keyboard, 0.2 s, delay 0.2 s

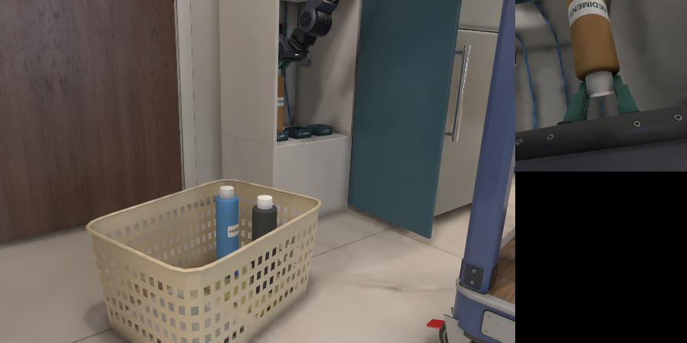R 60 26 1426, -52 67 53, -72 0 -70, 35. Camera 567, 0 26 97, 100 -1 0

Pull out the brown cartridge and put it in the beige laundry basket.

> d1 r17 s1 x14
